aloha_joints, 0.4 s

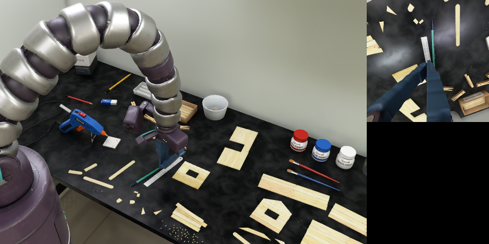R joints -23 18 5 26 -1 7 -16, 468 192 790, -5 8 -100, -53 84 9, 0. Torso joints 228. Camera 304 -721 1807, 18 72 -67, 97 -25 0
[-0.402, 0.313, 0.082, 0.457, -0.010, 0.130, -0.278, 0.00, 0.228]

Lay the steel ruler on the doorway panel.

[-0.406, 0.328, 0.089, 0.454, -0.017, 0.119, -0.284, 0.00, 0.228]
